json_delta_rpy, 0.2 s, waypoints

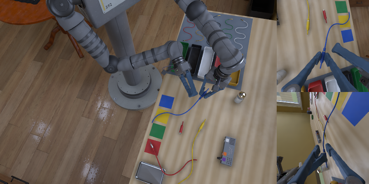R 632 40 78, 90 -25 -36, -38 -3 -93, 22. L 668 86 73, -5 -36 -93, -96 -23 14, 11. Camera 867 -335 1057, -39 15 -91, 60 79 -12

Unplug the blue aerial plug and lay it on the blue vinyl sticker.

{"right": {"position": {"x": 15.8, "y": 2.2, "z": -7.2}, "rotation": {"roll": 0.5, "pitch": 0.1, "yaw": 2.6}}, "left": {"position": {"x": 0.0, "y": -0.2, "z": 0.2}, "grip": 0.00}}
